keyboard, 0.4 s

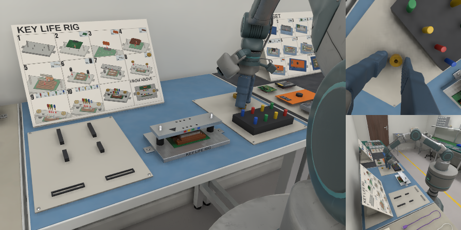R 236 372 824, -5 100 -8, -53 -10 -84, 35. Base. Camera 396, 1 45 89, 100 -2 0

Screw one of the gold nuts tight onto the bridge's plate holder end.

> d1 f9 w1
